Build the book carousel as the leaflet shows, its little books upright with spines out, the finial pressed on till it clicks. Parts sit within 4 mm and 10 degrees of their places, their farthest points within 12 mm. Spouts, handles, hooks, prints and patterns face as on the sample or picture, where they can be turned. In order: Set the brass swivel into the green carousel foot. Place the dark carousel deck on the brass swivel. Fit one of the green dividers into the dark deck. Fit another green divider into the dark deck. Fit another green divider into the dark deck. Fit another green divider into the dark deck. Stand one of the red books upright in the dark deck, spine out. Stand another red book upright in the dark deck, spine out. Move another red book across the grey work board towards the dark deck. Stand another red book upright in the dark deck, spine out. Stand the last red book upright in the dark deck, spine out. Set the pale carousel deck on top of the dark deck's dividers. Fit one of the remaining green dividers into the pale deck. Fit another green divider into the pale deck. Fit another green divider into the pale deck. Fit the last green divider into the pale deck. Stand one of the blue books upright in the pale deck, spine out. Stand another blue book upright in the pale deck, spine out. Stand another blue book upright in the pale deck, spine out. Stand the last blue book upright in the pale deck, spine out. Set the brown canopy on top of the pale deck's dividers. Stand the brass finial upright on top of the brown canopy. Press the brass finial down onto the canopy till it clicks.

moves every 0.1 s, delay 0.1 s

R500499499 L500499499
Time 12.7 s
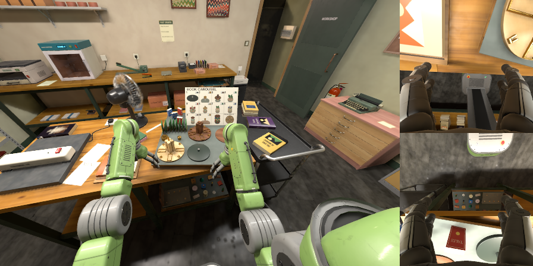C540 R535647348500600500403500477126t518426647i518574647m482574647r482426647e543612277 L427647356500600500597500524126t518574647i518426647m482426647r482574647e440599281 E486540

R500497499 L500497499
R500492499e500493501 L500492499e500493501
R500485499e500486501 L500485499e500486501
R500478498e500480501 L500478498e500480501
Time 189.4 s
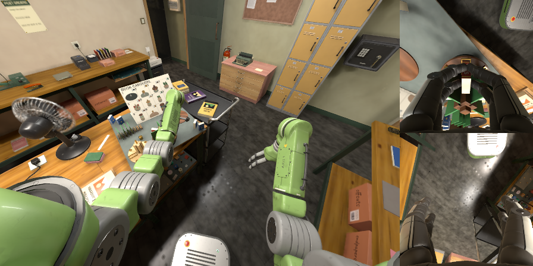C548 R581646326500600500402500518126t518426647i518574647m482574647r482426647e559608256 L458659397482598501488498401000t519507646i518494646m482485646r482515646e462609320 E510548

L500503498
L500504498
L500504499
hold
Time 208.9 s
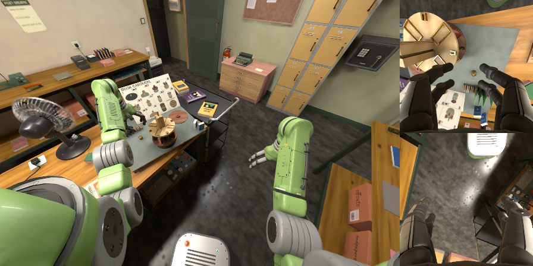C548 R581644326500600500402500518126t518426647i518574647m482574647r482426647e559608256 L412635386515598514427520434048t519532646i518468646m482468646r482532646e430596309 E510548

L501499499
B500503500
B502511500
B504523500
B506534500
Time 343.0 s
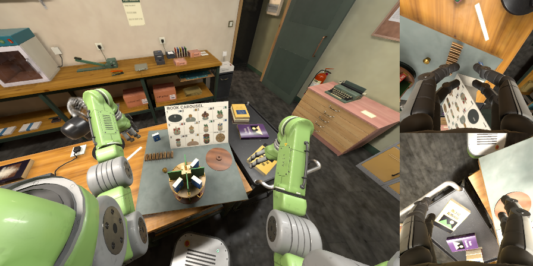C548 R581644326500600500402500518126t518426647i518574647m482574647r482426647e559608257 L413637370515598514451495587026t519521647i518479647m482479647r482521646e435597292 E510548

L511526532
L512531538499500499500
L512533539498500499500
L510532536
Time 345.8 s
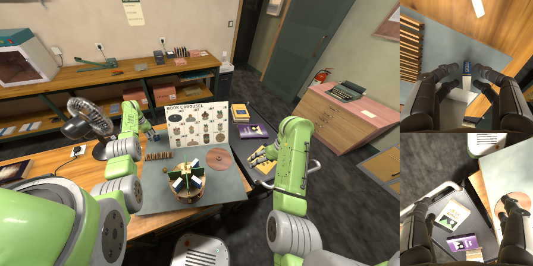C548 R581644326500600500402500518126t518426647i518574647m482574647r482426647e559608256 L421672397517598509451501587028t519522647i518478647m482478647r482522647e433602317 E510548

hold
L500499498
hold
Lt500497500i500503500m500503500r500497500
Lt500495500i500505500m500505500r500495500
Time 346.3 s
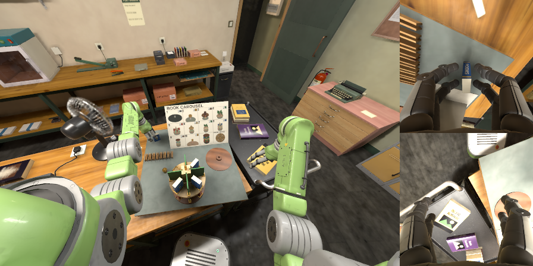C548 R581644326500600500402500518126t518426647i518574647m482574647r482426647e559608256 L421672397517598510450500587028t519522647i518478647m482478647r482522647e433602317 E510548

Lt500495500
Lt500495500i500505500m500505500r500495500
Lt500495500i500505500m500505500r500495500
Lt500495500i500505500m500505500r500495500
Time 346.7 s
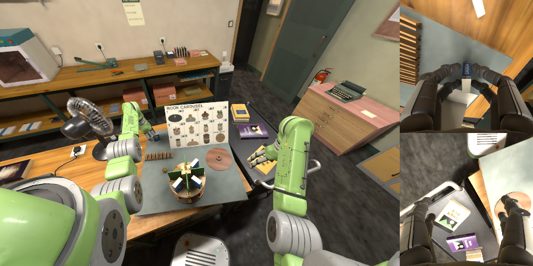C548 R581644326500600500402500518126t518426647i518574647m482574647r482426647e559608256 L421672397517598510450500587016t519516647i518483647m482484647r482516647e433602317 E510548

Lt500495500i500505500m500501500r500499500
L501499498t500495500i500505500
Lt500495500i500505500m500500499r500500499
Lt500495500i500505500
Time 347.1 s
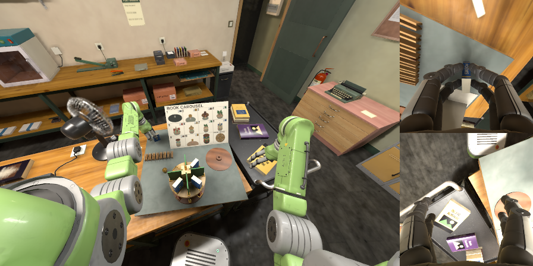C548 R581644326500600500402500518126t518426647i518574647m482574647r482426647e559608256 L421672397517598510450500587004t519509647i518489647m482484647r482516647e433602317 E510548

Lt500495500i500505500
Lt500499499i500502499m500502499r500498499
Lt500497498i500506497m500508498r500493498
Lm500507498
L501497498t500498499i500504498m500505499r500495499
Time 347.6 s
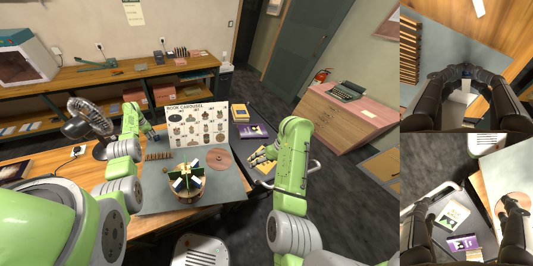C548 R581644326500600500402500518126t518426647i518574647m482574647r482426647e559608256 L421672397517598510450500587000t519506646i518493646m482485646r482515646e433602317 E510548

L501489498501502501500t500498499
L501479498502504502500
L503468496506511503500r500495498
L504460492510518505500e507500481
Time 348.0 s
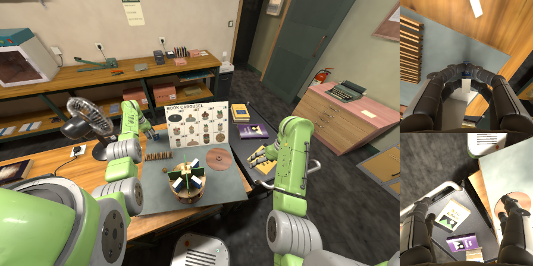C548 R581644326500600500402500518126t518426647i518574647m482574647r482426647e559608256 L421667396516598512454497589000t519506646i518493646m482485647r482515647e435602314 E510548

L506460490511520505500
L507464490510518503500m500505498
L505474492507512502500
L503481495503506501500
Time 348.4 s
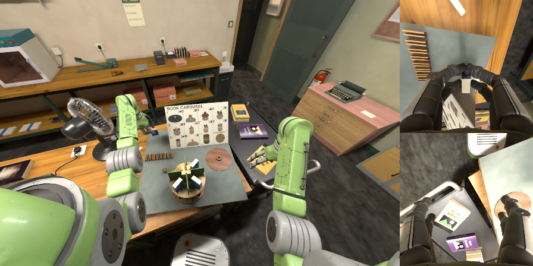C548 R581644326500600500402500518126t518426647i518574647m482574647r482426647e559608257 L423652394514596523479480596000t519506646i518493646m482485647r482515646e437604306 E510548

L502491498
hold
hold
hold
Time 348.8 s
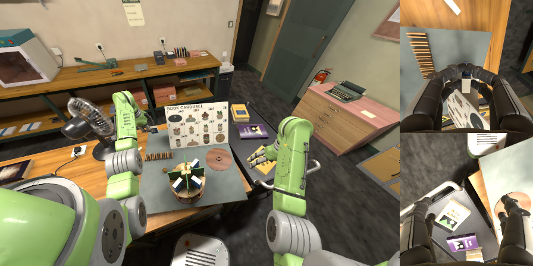C548 R581644326500600500402500518126t518426647i518574647m482574647r482426647e559608256 L424649393514596524482479596000t519506646i518493646m482485646r482515646e437603305 E510548

hold
B499499500
B494497500
B485494500
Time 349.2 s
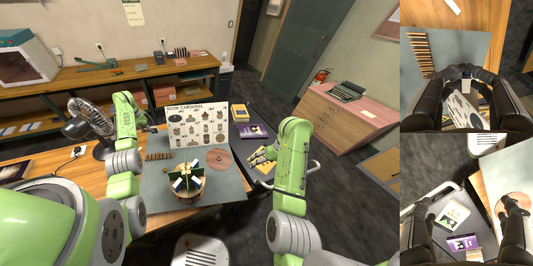C548 R581644326500600500402500518126t518426647i518574647m482574647r482426647e559608256 L424649393515596524482479596000t519506646i518493646m482485646r482515646e437603305 E510548

B473489500
L501495494501500500500 B462484500
B453480500
B447478500
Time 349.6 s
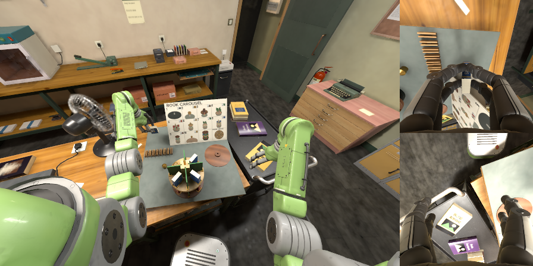C549 R581645324500600499402500518126t518426647i518574647m482574647r482426647e560608250 L424649391515596523482479596000t519506646i518493646m482485646r482515646e439603299 E510548

B442476500
B439474500
B439474500
B441475500
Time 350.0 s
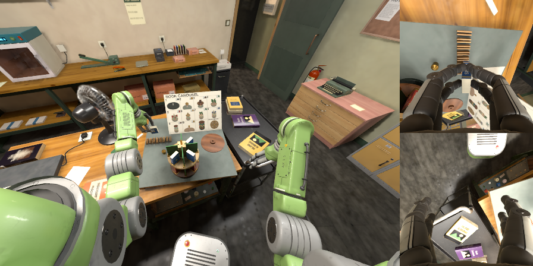C548 R581644326500600500402500518126t518426647i518574647m482574647r482426647e560608254 L424648393515596524482479596000t519506646i518493646m482485646r482515646e438603303 E510548

B445477499
R500500499 B451479499
B458483500
B467486500
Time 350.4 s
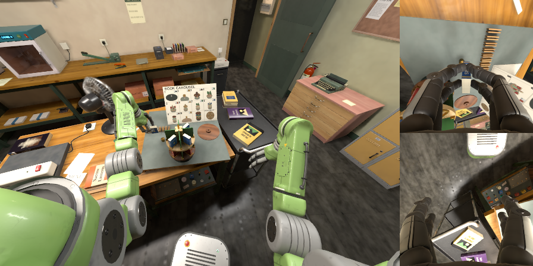C548 R581644327500600500402500518126t518426647i518574647m482574647r482426647e559608256 L424648394515596524482479596000t519506646i518493646m482485646r482515646e437603305 E510548

B478491500
B490495500
hold
hold
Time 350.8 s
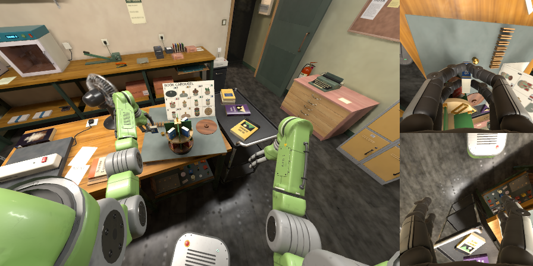C548 R581644327500600500402500518126t518426647i518574647m482574647r482426647e559609259 L424648394514596524482478596000t519506646i518493646m482485646r482515646e437603308 E510548

hold
hold
hold
L501496494
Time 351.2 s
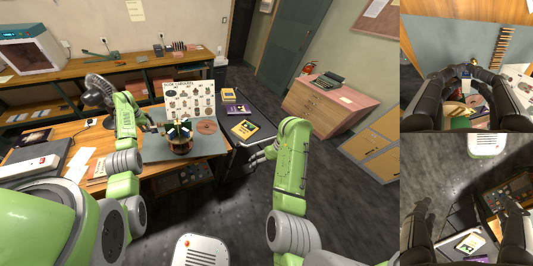C548 R581645325500600499402500518126t518426647i518574647m482574647r482426647e559608255 L424649393515596523482479596000t519506646i518493646m482485646r482515646e437603304 E510548

hold
hold
hold
hold
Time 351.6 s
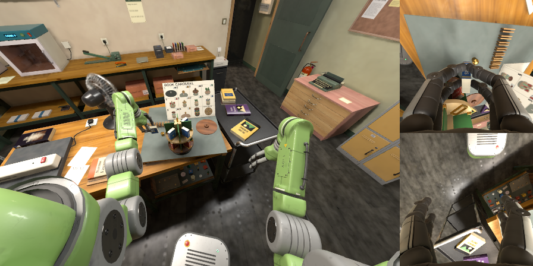C548 R581644326500600500402500518126t518426647i518574647m482574647r482426647e559608257 L424648394515596524482479596000t519506646i518493646m482485646r482515646e437603306 E510548

hold
hold
hold
hold
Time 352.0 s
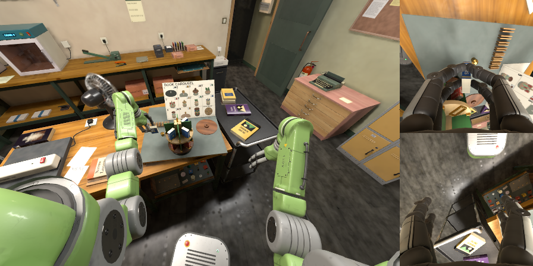C548 R581645326500600500402500518126t518426647i518574647m482574647r482426647e559608256 L424649393515596524482479596000t519506646i518493646m482485646r482515646e437603305 E510548

hold
hold
L505489502499505500500
L511479505497511500500
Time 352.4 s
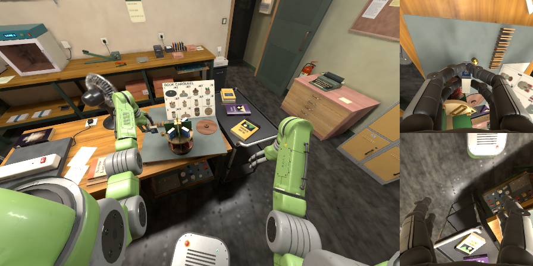C548 R581645326500600500402500518126t518426647i518574647m482574647r482426647e559608257 L424648393515596523483479596000t519506646i518493646m482485646r482515646e437602306 E510548

L520469508495518500500
L527465510493525500500
L534466509493529500500e509458533
L538473506492530501500e514467531
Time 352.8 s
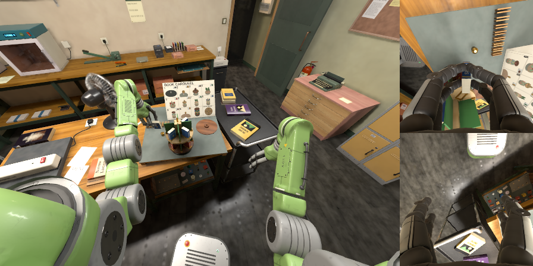C548 R581644326500600500402500518126t518426647i518574647m482574647r482426647e559608257 L433636397520597510513487598000t519506646i518493646m482485646r482515646e439586318 E510548

L541482503493529502500e519475527
L541488500494526502500e522480522
L534493497496519502500e519489515
Re501499502 L525496496497513502500e515497509
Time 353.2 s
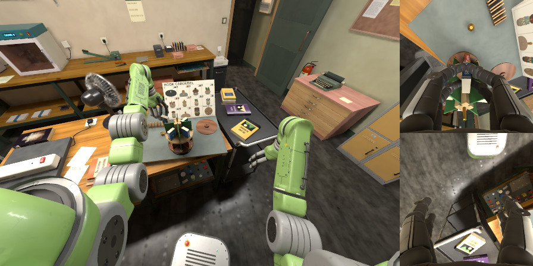C548 R581644326500600500402500518126t518426647i518574647m482574647r482426647e559608256 L448629398518598494547497588000t519506646i518493646m482485646r482515646e445578325 E510548

L513500496499508501500
L505504497499504500500
L501506498
L500506498
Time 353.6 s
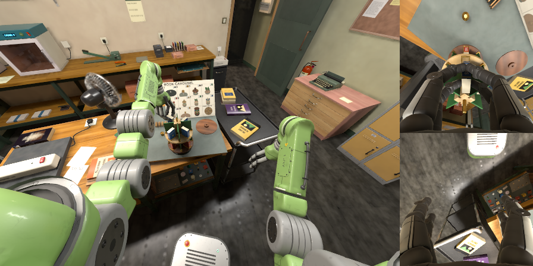C548 R581644326500600500402500518126t518426647i518574647m482574647r482426647e559607256 L455629397515598488559500581000t519506646i518493646m482485646r482515646e449577328 E510548

hold
L500501498
hold
hold
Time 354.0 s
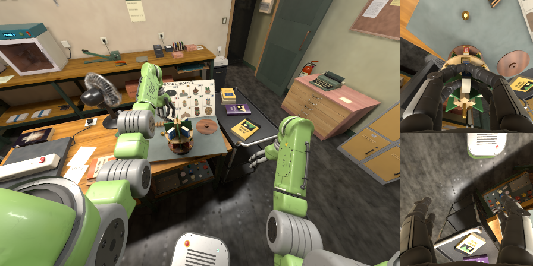C548 R581644326500600500402500518126t518426647i518574647m482574647r482426647e559607256 L455631397516598488559500581000t519506646i518493646m482485646r482515646e449578328 E510548

hold
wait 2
L499501497
L499502497
hold
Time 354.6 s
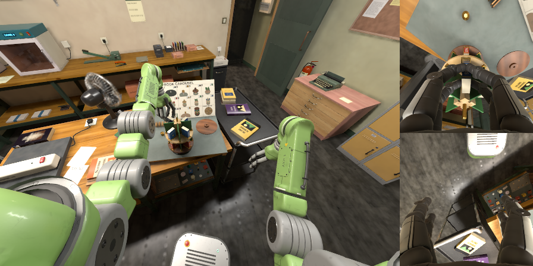C548 R581644326500600500402500518126t518426647i518574647m482574647r482426647e559607256 L455631397516598488559500581000t519506646i518493646m482485646r482515646e449579327 E510548

hold
hold
L500499498500501500500
L500501497
L500502496
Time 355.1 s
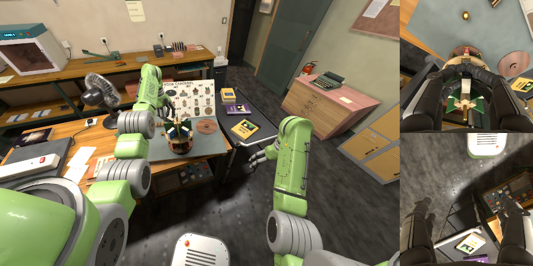C548 R581644326500600500402500518126t518426647i518574647m482574647r482426647e559607256 L455632397516598488560500580000t519506646i518493646m482485646r482515646e449579327 E510548

L500503496
L500503497
L500503498
L500503498
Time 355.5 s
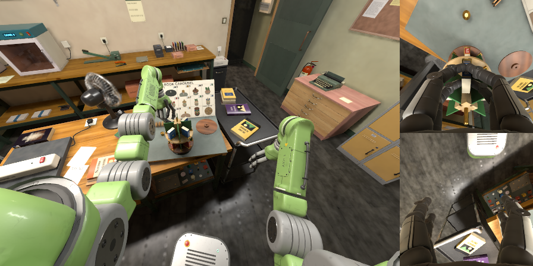C548 R581644326500600500402500518126t518426647i518574647m482574647r482426647e559607256 L454634397515598488560500580000t519506646i518493646m482485646r482515646e449580327 E510548

L501503498
L501504498
L501504498
L500503498
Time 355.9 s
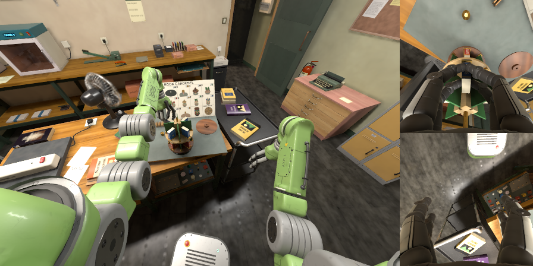C548 R581644326500600500402500518126t518426647i518574647m482574647r482426647e559607256 L455635397516598488560500580000t519506646i518493646m482485646r482515646e449581327 E510548

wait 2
Lt500498499i500503499
hold
Lt500500499i500501499m500504499r500496499
Lt500505500i500496500m500500499r500500499
Lt500511500i500490500m500496500r500504500
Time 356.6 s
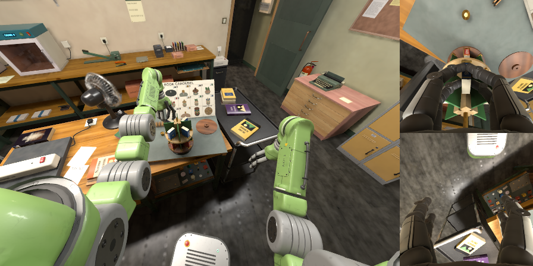C548 R581644326500600500402500518126t518426647i518574647m482574647r482426647e559607256 L455636397516598488560500580000t519507646i518493646m482485646r482515646e449582327 E510548

Lt500512501i500488501m500495501r500505501
Lm500495501r500505501
Lm500497501r500503501
Lm500499500r500501500
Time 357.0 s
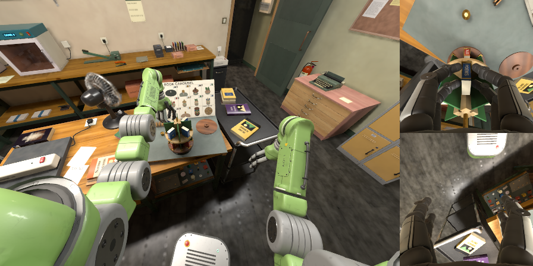C548 R581644326500600500402500518126t518426647i518574647m482574647r482426647e559607256 L455636397516598488560500580021t519519647i518482647m482480647r482520646e449582327 E510548

Lt500501500
L500494497
L500487498
L501482498
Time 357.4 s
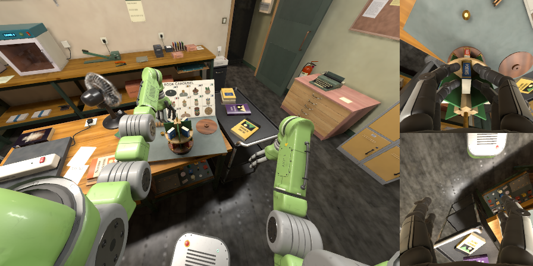C548 R581644326500600500402500518126t518426647i518574647m482574647r482426647e559607256 L454634397515598488560500580023t519520647i518481647m482480647r482520646e449580327 E510548

L501481498
L500484498
L497491499501500500500
L491497502504500501500
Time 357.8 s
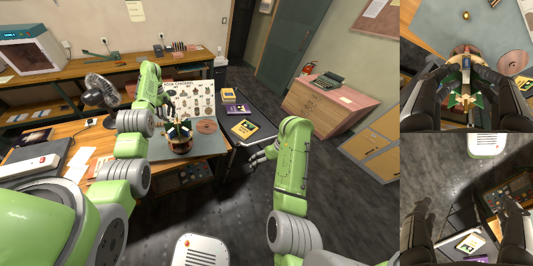C548 R581644326500600500402500518126t518426647i518574647m482574647r482426647e559607256 L454628397515598489560500580023t519520647i518481647m482480647r482520646e449576327 E510548

L483503506507500502500
L475507510510500502500
L467512513514500502500
L465514513515500502500
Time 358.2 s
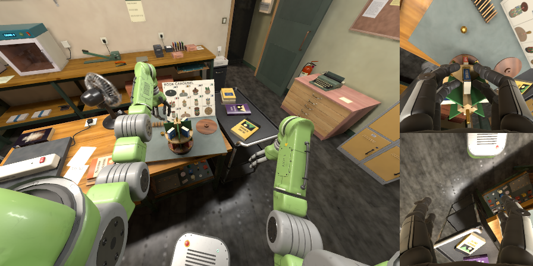C548 R581644326500600500402500518126t518426647i518574647m482574647r482426647e559607256 L444631402513599503560490579023t519520647i518481647m482480647r482520646e445584325 E510548

L467513510513500502500
L473509507509500502500
L481506504
L489503503
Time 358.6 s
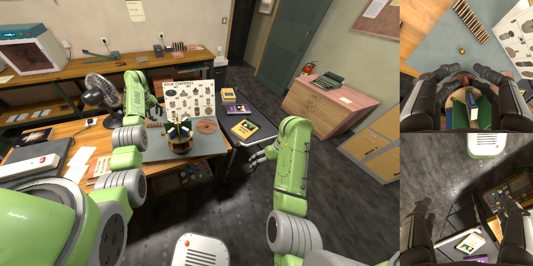C548 R581644326500600500402500518126t518426647i518574647m482574647r482426647e559607256 L432635407511598516560481578023t519520647i518481647m482480647r482520646e440591323 E510548

hold
hold
hold
hold
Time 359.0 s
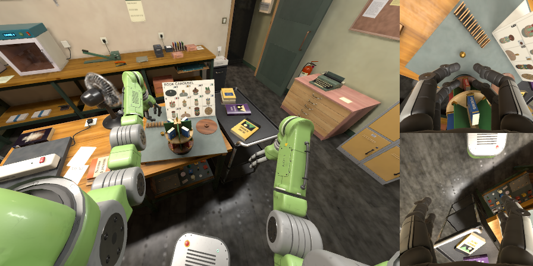C548 R581644326500600500402500518126t518426647i518574647m482574647r482426647e559607256 L431636407511598516560481578023t519520647i518481647m482480647r482520646e439591323 E510548

hold
hold
L501499498
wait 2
B502501497
B510502489
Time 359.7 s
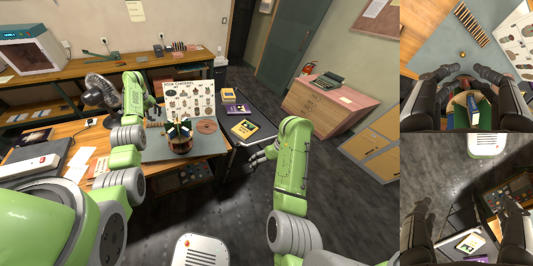C548 R581644326500600500402500518126t518426647i518574647m482574647r482426647e559607256 L431636407511598516560481578023t519520647i518481647m482480647r482520646e439591323 E510548

L501499499 B522505477
B533507466
B540508458
B544509453
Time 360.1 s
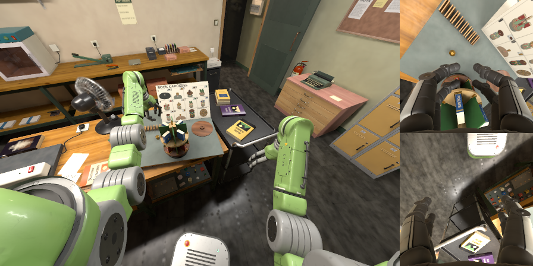C548 R581643327500600500402500518126t518426647i518574647m482574647r482426647e560608261 L431635409511598516560481577023t519520647i518481647m482480647r482520646e442591330 E510548

B545509452
B543509455
B536507462
B527506470
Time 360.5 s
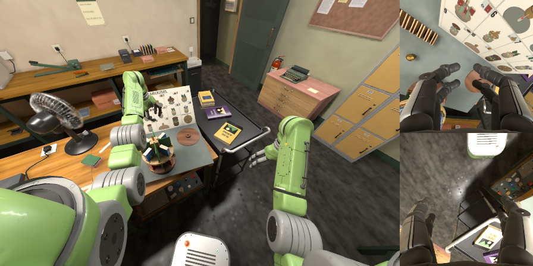C549 R581644325500600499402500518126t518426647i518574647m482574647r482426647e560607255 L431637407511598515560482578023t519520647i518481647m482480647r482520646e441591323 E510548

B516503481
hold
hold
hold
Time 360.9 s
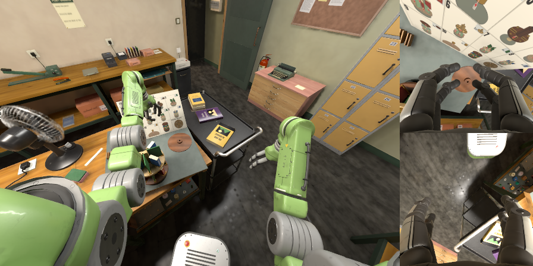C549 R580644324500600499402500518126t518426647i518574647m482574647r482426647e558607254 L431636406510598516560481578023t519520647i518481647m482480647r482520646e439591321 E510548

hold
hold
hold
hold
